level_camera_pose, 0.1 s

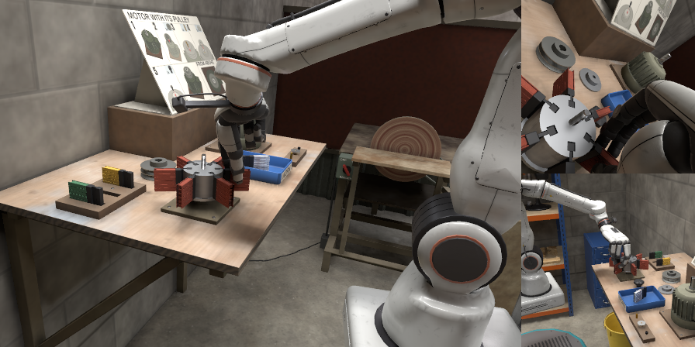R -29 299 793, 15 98 15, -22 -11 97, 17, tips 21 48 176, 33 86 178, 9 86 178, -14 60 80, -31 59 73. Base. Camera 1185, 3 35 93, 100 -8 0
R493575448515598515478489597017t500500500i500500500m500500500r500500500l500500500 B500500500

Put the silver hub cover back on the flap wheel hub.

R493573448515598515478489597046t500483500i500516500m500516500r500499507l501497508
